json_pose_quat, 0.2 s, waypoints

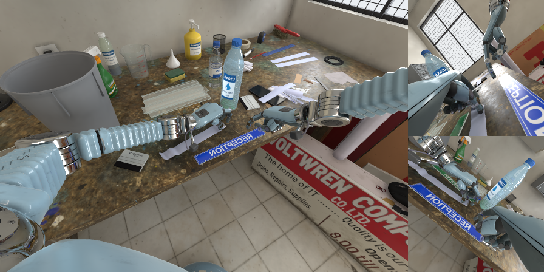R 568 -62 964, -11 -12 -99, 68 72 -16, 0, tips 35 119 86, 32 166 127, 6 62 69, -9 58 63, -21 58 57. L 611 99 934, 34 -25 -91, -73 54 -42, 4, tips 17 -69 126, 17 -109 128, 7 -69 82, -9 -63 71, -21 -60 63. Head 17 49. Camera 101 23 1435, 63 20 -75, 30 -96 0
{"right": {"position": [0.568, -0.062, 0.964], "rotation": [0.028, -0.367, -0.927, 0.075], "gripper": 0.000, "thumb": [0.035, 0.119, 0.086], "index": [0.032, 0.166, 0.127], "middle": [0.006, 0.062, 0.069], "ring": [-0.009, 0.058, 0.063], "little": [-0.021, 0.058, 0.057]}, "left": {"position": [0.611, 0.099, 0.934], "rotation": [0.096, -0.440, 0.872, -0.194], "gripper": 0.004, "thumb": [0.017, -0.069, 0.126], "index": [0.017, -0.109, 0.128], "middle": [0.007, -0.069, 0.082], "ring": [-0.009, -0.063, 0.071], "little": [-0.021, -0.060, 0.063]}, "head": [0.301, 0.849]}

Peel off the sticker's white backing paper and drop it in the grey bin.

{"right": {"position": [0.568, -0.062, 0.963], "index": [0.031, 0.167, 0.127]}, "left": {"position": [0.611, 0.098, 0.935], "rotation": [0.094, -0.441, 0.872, -0.191], "gripper": 0.005, "thumb": [0.016, -0.067, 0.126], "index": [0.016, -0.110, 0.127], "little": [-0.020, -0.060, 0.062]}}
